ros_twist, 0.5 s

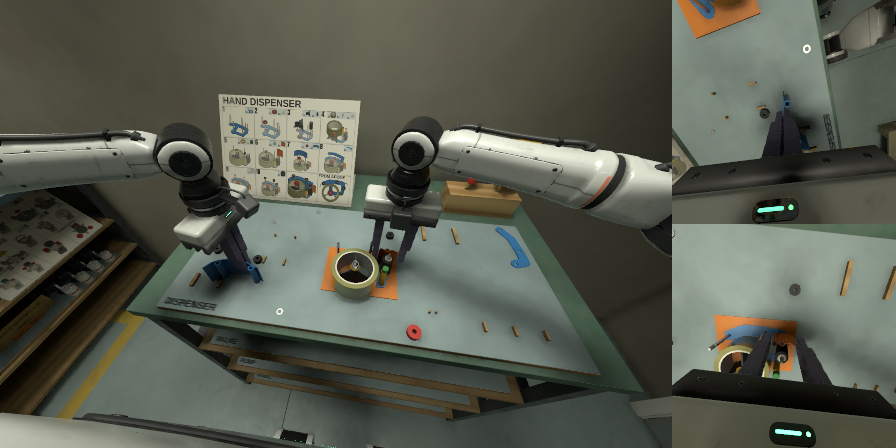R 473 -67 60, 0 0 -100, -8 -100 0, 47. L 403 249 62, 0 0 -100, -99 17 0, 2. Base. Head 8 45. Camera 150 11 468, 70 9 -71, 13 -99 0

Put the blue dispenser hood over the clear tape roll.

right_twist: {linear: {x: 0.007, y: -0.025, z: 0.107}, angular: {x: 0.00, y: 0.00, z: 0.02}}
right_gripper: {position: 0.038}
left_twist: {linear: {x: 0.001, y: -0.002, z: 0.039}, angular: {x: 0.00, y: 0.00, z: 0.00}}
left_gripper: {position: 0.000}
cmd_vel: {linear: {x: 0.000, y: 0.000}, angular: {z: 0.000}}
head: {pan: 0.00, tilt: 0.00}
